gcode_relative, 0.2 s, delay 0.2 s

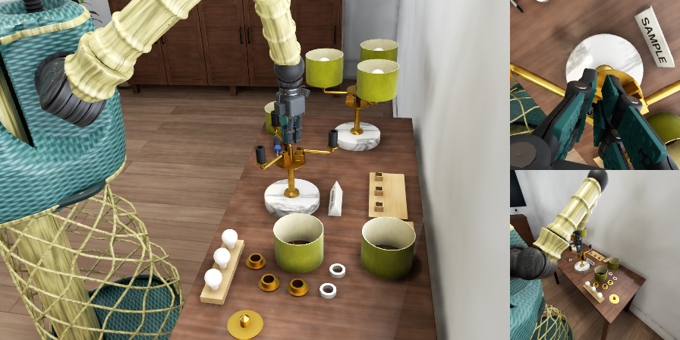R 652 -235 221, 0 1 -100, 6 -100 -1, 9. Base. Camera 0 -1370 937, 35 77 -53, 89 -46 -7

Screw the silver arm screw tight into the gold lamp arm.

G91 G1 X-0.8 Y-2.3 Z-0.1 A-0.1 B0.0 C-6.4 S0.0
